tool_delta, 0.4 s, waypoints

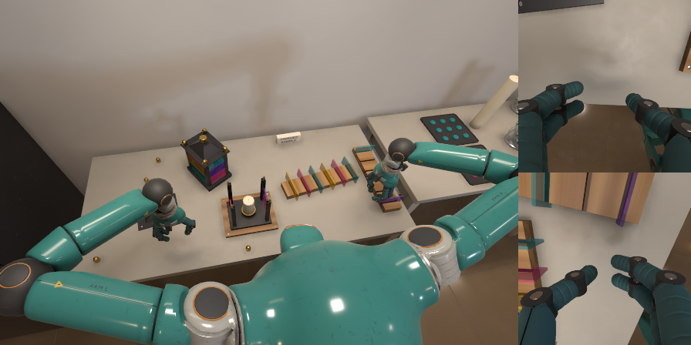R 443 857 551, 1 100 -1, 45 -1 -89, 14, tips 0 -17 145, 12 15 146, -12 15 146. L -233 830 372, -1 100 0, 98 1 19, 46, tips 0 32 145, 12 -31 147, -12 -31 147. Base. Camera 953, 2 80 59, 100 -3 0

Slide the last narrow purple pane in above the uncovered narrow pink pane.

R583536511502498532501t500500500i500500500m500500500 L500500500500500500501t500500500i500500500m500500500 B500500500
